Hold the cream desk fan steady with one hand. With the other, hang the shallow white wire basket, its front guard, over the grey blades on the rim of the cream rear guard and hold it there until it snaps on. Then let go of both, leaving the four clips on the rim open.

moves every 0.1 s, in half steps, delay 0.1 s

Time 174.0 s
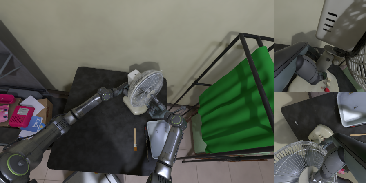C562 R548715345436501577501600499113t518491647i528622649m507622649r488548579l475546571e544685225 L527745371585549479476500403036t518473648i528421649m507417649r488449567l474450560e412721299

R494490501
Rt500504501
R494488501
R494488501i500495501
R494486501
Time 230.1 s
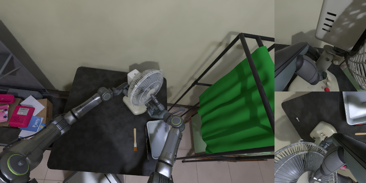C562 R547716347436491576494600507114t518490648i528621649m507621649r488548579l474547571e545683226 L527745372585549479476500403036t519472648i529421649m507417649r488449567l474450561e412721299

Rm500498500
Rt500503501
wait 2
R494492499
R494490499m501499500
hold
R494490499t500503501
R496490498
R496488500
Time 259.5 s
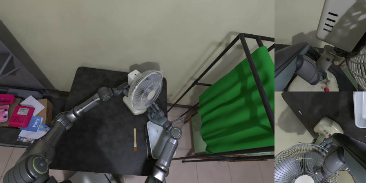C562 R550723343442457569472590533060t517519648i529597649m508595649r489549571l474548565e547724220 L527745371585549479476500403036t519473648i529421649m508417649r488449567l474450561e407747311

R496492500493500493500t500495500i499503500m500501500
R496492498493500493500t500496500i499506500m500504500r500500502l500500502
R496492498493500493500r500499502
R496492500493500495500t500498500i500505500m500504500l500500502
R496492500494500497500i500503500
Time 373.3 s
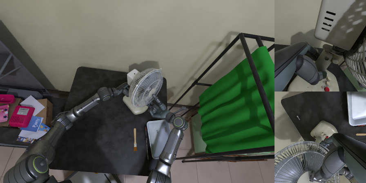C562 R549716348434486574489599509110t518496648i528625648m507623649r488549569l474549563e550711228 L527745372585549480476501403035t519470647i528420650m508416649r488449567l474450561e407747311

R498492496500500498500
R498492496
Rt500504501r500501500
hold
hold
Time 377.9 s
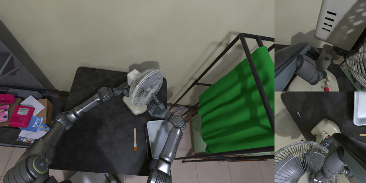C562 R547718350432480571485598513114t518490647i528624648m507623649r488548579l475546571e550708229 L527745371585549479476501403035t519470647i528420650m508416649r488449567l474450561e407747311

Rt503501500i500495501
Ri500495501
Ri499495502 Lt505457482
Ri499493502
R498492496i499492502
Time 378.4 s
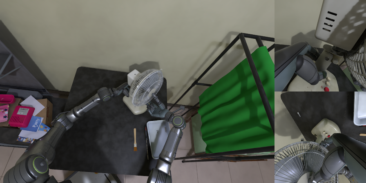C562 R547718350432480571485598513114t520488646i528622649m507623649r488548579l475546571e550708230 L527745371585549479476501403035t519470647i528420650m508416649r488449567l474450561e407748311

Rt501503501i499492502
R498490496
R498490496498500498500i500493501
R498490496t501505501i500493501
R498490496t501505501
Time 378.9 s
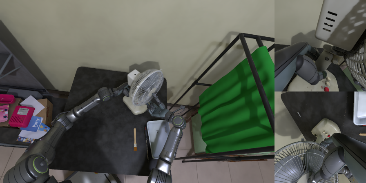C562 R547717350432481571486598513114t521487646i528618650m507623649r488548579l475546571e550708230 L527745371585549479476501403035t519470647i528420650m508416649r488449567l474450561e407748311

Rt501506501i499492502
Ri499491502
Ri499490502
Ri499488502
Rt500503500i499488503
Ri499488503
hold
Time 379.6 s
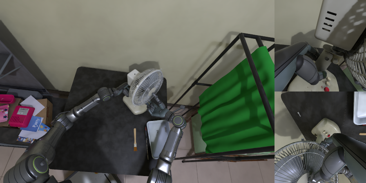C562 R547717350432481571485598513113t521491647i528619650m507623649r488548579l475546571e550707230 L527745371585549479476501403035t519470647i528420650m508416649r488449567l474450561e407747311

hold
hold
hold
hold
Ri500490502
hold
Rt499502500
hold
Ri499490502
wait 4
Rt499501500i499489502
hold
hold
Ri500488502
Rt498502501
hold
hold
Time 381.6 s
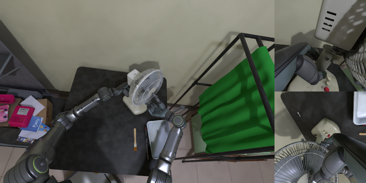C562 R547717350432481571485598512112t520491647i528618650m507623649r488548579l475546571e550707230 L527745371585549479476501403035t519470647i528420650m508416649r488449567l474450561e407747311

hold
hold
hold
Rt498502500
hold
hold
hold
hold
hold
hold
hold
hold
hold
hold
Rt498502500
hold
hold
Rt498502501
hold
hold
Rt499502500
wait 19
R500498496
hold
R499500494502500498500t499507503i500495502m500498500
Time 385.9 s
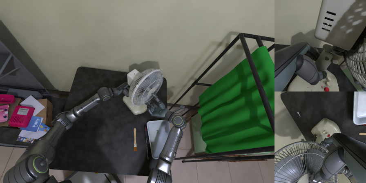C562 R547717350432481571485598512111t519492647i528618650m507623649r488548579l475546571e550707230 L527745371585549479476501403035t519470647i528420650m508416649r488449567l474450561e407747311

R499500494t499506502i500501500m500495500
Rt499506501i500502499m500495500
Rt499504500i500503499m500495500
Rt499502500m500499500
Rt499506502i501500500m500497501r500500497l500501498
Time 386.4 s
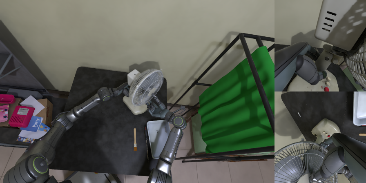C562 R548717350432480571486598513109t519493648i527619650m507619649r488548579l475546571e551708229 L527745371585549479476501403035t519470647i528420650m508416649r488449567l474450561e407747311

Rl501500497
Rt499508501i501498500m500496500r500500496
Ri500499500r500500497l501501497
Rr500500497l501501497
Rr500500497
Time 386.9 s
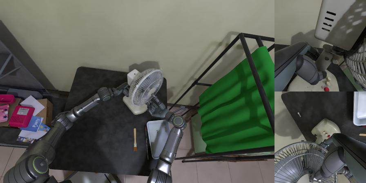C562 R548717350432480571486598513105t518495648i528617650m507618649r488548574l475547567e551708229 L527745371585549479476501403035t519470647i528420650m508416649r488449567l474450561e407747311

Rr500501497l500500497
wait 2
Rr499501498l500501499
hold
R497496494498500498500
R499496494
R499496494498500496500
R501494494
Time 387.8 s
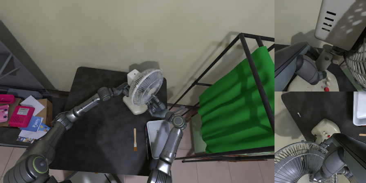C562 R548717349432481571486598513105t518495648i528617650m507618649r488550569l474549563e550708229 L527745371585549479476501403035t519470647i528420650m508416649r488449567l474450561e407747311

R501494492498500496500
R501492492498500496500
R501492492498500496500
R501492492498500496500
R503494492t500503501
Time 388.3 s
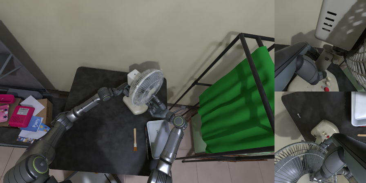C562 R548717349432483571488599511103t518497648i528617650m507618649r488550569l474549563e551708229 L527745371585549479476501403035t519470647i528420650m508416649r488449567l474450561e407748311

R503494492498500498500
R501494494498500498500t500504500i500500499m500497500
R501494494 L500496498
Rt500503500
R499496494500500498500t500503500i501500499m500498500
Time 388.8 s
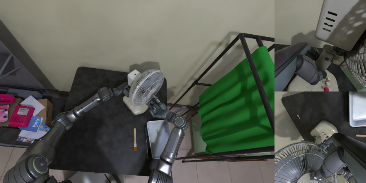C562 R549717348431485571489599510097t518500649i527615651m507615649r488550569l474549563e551708229 L527745371585549479476501403035t519470647i528420650m508416649r488449567l474450561e407748311

Rm500497500
Ri501501498
Ri500501498
Ri500501498
Rt500498500i500500499m500501500r500500501l501500501
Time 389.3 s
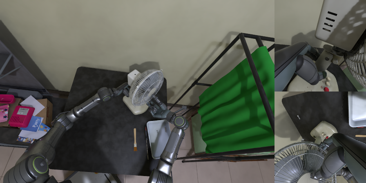C562 R549716348431486571490599509092t518503649i528614651m507612649r488550569l474549563e551708229 L527745371585549479476501403035t519470647i528420650m508416649r488449567l474450561e407748311

Rt500497500r500500502l501499502
Rr500499503
Rt500497500r500499503l501499503
Rm500501501r500499503
Ri500501500r500500503l500500503
R500500498l500500502
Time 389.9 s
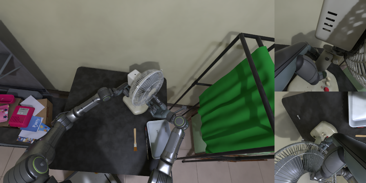C562 R549716348431486571490599509096t518499649i528613650m507612649r488548573l475547566e551708229 L527745371585549479476501403035t519470647i528420650m508416649r488449567l474450561e407748311

Rt500502500m500499500r500500502
R498502498t500503500
R498502498t500501500i500499500m501502500
R498502498t500504500i500498500m501499500r500500498l501500499
R498502498r500500497l501500498
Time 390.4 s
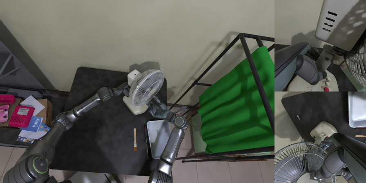C562 R549717348431486571490599509094t518500649i528614650m507611649r488548576l474547568e551708229 L527745371585549479476501403035t518470647i528420650m508416649r488449567l474450561e407748311

Rm500499500l500501497
R498500498i500499500r500501497
Rt500501500m500501500
Rt501500500r500501500l501500500
Rr500500501l501499501
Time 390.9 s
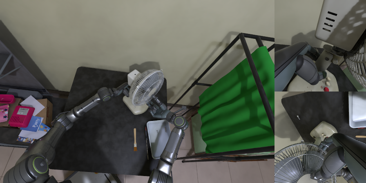C562 R549718348431486571490599510091t517502648i528612650m507609649r488549572l474548565e551708229 L527745371585549479476501403035t518470647i528420650m508416649r488449567l474450561e407748311

Rt500499500i500501500m500502500r500499502l501499502
Rr500499502
Rr500499502l500500502
Rr500500502
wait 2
R497498494496500497500r500500501l501499501
R497498492493500493500m500503500
R497496492493498491500
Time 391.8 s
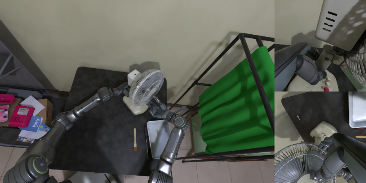C562 R549718348431487571490599509093t517501648i528613650m507611649r488548576l474547569e551708229 L527745371585549479476501403035t518470647i528420649m508416649r488449567l474450561e407748311

R497494494493498493500t500498500i500499500r500500502l500500502
R498494496493498495500
R498494496495500495500
hold
hold
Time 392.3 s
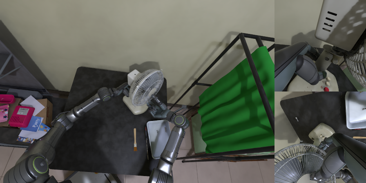C562 R550718347430493571495600504095t518499648i528612650m507612649r488548578l475546571e551706230 L527745371585549479476501403035t518470647i528420650m508416649r488449567l474450561e407748311

R496496498
Rt500500499
hold
R500498496500500500500 L500496498500500500500
hold
hold
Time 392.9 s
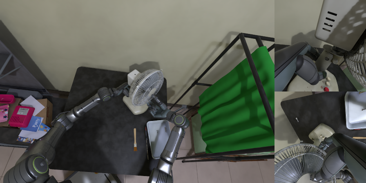C562 R550718347430494572496600504095t518499647i528612650m507612649r488548578l475547571e551706230 L527745371585549479476501403035t518470647i528420650m508416649r488449567l474450561e407748311

Rt501500501
hold
R498496496t501501501
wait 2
R496494498
R494494499m501499501
R494494499502500500500
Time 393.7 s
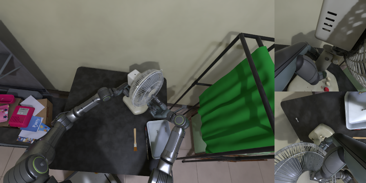C562 R550718347430494572495600504095t518499648i528612650m507613649r488548578l475547571e551707230 L527745371585549479476501403035t518470647i528420650m508416649r488449567l474450561e407748311

R494494499
R494492499502500502500
hold
R494490499m499498500
Rt499500500
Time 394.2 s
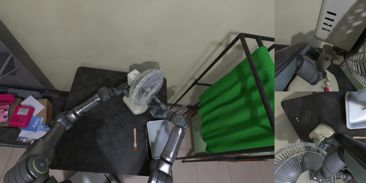C562 R549718347431493572495600505095t519500648i528612650m508613649r488548578l475547571e551707230 L527745371585549479476501403035t519470647i528420650m508416649r488449567l474450561e407747311

Rm499497500
hold
R496494498
hold
Rt499500499
Rm500497500
hold
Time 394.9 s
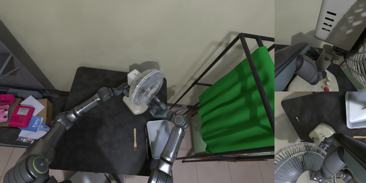C562 R549717348431493572495600505095t518499648i528612650m507613649r488548578l475547571e551707230 L527745371585549479476501403035t519470647i528420650m508416649r488449567l474450561e407747311

hold
hold
hold
hold
Rt500501501
Rm501497500
hold
hold
Rm500498500
R498494498
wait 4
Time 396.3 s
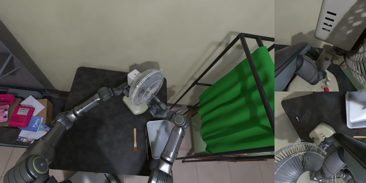C562 R549717348431493572495600505095t518499648i528612650m508612649r488548578l475547571e551706230 L527745371585549479476501403035t518470647i528420650m508416649r488449567l474450561e407747311

Rm500498501
Rt501502500
hold
hold
hold
hold
Rm500497500
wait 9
Rt501502501
hold
hold
hold
hold
hold
hold
Rt500502500
hold
hold
hold
hold
hold
Rm499497499
Rt500501499
Lt507457482m499524491
hold
hold
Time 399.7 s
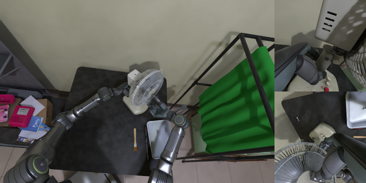C562 R549717348431492572495600505095t518499647i528612650m507612648r488548578l475547571e551706230 L527745371585549479476501403035t519470647i528420650m508416649r488449567l474450561e407748311

Rt501502501
Rm500497501
hold
Rm501497501
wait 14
Rt500500501i500503500m500500501
R496496498t500499501m500501501
Rt500498501m500502501
Rt500501500i500499500m500500499
Ri500496499m500501499
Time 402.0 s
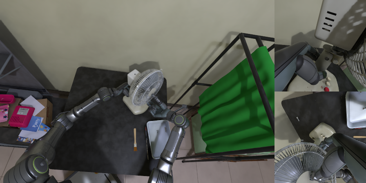C562 R549717348431492572495600505099t518497649i528615650m508614650r488548578l475547571e551706230 L527745371585549479476501403035t519470647i528420650m508416649r488449567l474450561e407747311

Rt500501499i500496500m500501499
R496498497500500500500t500503500i500496500
Rt500504500i500499500
Rt500502500i500498500m500498500
Rt500505501i500497501m500496501r500500497l500500497
Rl501500497
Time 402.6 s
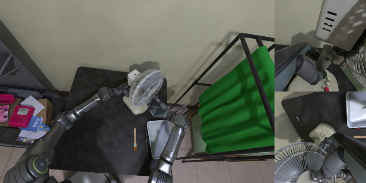C562 R549717348431492572494600506097t518498648i528612649m508615649r488548578l475547571e551707230 L527745371585549479476501403035t519470647i528420650m508416649r488449567l474450561e407748311

Rt500506501i500496500m500496500r500500496
Ri500496500r500500497l501501497
Rr500500497
Rr500500497l500500497
Rr500501497l500501498
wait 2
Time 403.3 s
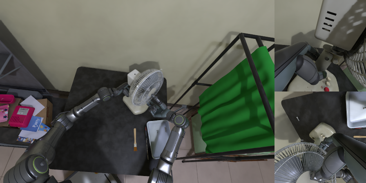C562 R549717348431492572494600506093t518500648i528609649m508612649r489549571l475548565e551707230 L527745371585549479476501403035t519470647i528420650m508416649r488449567l474450561e407747311

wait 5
R496496497498500502500
R493496495497500504500
R491494493495500507500
R491494493495502507500
R491496493493502507500
R491496491493502507500
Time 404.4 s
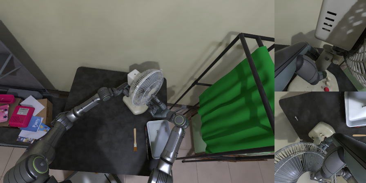C562 R549717347431492572491600503093t517500648i529609649m508612649r489549571l475548564e551707230 L527745371585549479476501403035t519470647i528420650m508416649r488449567l474450561e407747311

R489496491493500507500
R489496491493500507500
R489494493495500507500
R489494493495502507500
R491494493495502505500t500505500i499497500r499501499l500500499
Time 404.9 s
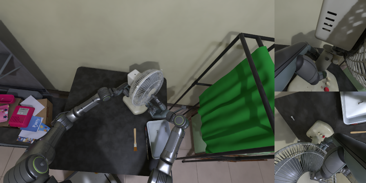C562 R548717346433492573487599499092t517500648i529609649m508611649r489549571l475548564e551707229 L527745371585549479476501403035t519470647i528420650m508416649r488449567l474450561e407748311

R491496493495500505500
R491496493495500505500m500498500
R489496493495500507500t501505500i499496500
R491494495495500507500
R491494495495500507500t501505500i499495500m500497500
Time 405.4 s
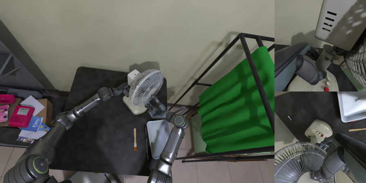C562 R547716345434492574483598496089t517502648i529608649m508610649r488550570l474548563e551708229 L527745371585549479476501403035t519470647i528420650m508416649r488449567l474450561e407747311

R491494495495500505500t500503500i500496500m500498500l501500501
R491494493495500505500t500501500i500497500m500499500r500500501
R491494495m500501500r500499502l501499502
R493494495498500502500t500500501r500499503l500499502
Rt500499500i499498500r500499503l500499503
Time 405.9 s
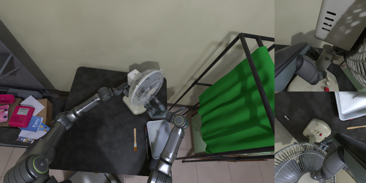C562 R546716345434492575480598492086t518504648i529608649m508609649r488549571l475548564e551708229 L527745371585549479476501403035t519470647i528420650m508416649r488449567l474450561e407747311

Rr500500503
Rl501500502
Rr500500502
R498496498502498496500t500499500i499498500l501500501
R504498500507498491500t500498500i499500500m500501500r500499502l500500502
R508500501510496487500t500497500i499502500m500502500r500500502
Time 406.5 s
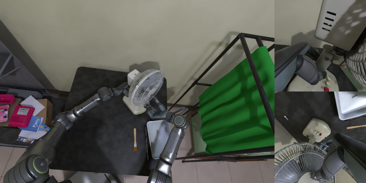C562 R546716345434492575480598492088t518503648i529608649m508609649r488549576l475547568e551708229 L527745371585549479476501403035t519470647i528420650m508416649r488449567l474450561e407747311

R510504503512496484500t500496500i500505501m500504500r500500502l500500502
R508506503512496484500t500498500i500503501m500502500r500500502
R508508503512498486500t500495500i500504500m500504500
R506508501513498488500t500497500i500501500m500502500 L500496496
R506510501511498491500t500493500i500505500m500505500
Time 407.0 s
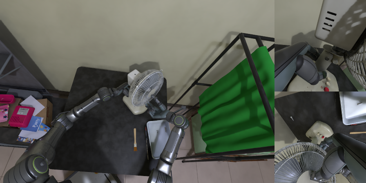C562 R548717346432493573489599499096t518499648i528613649m508613649r488548578l474547571e551708229 L527745371585549479476501403035t519470647i528420650m508416649r488449567l474450561e407748311

R506508501509498493500t501497500i500502500m500502500
R506508499507498495500t501494500i500505500m499505500
R505506495i500503500m500503500
R503506494504500498500t500496499i500504500m500504500
R503504492t500499500
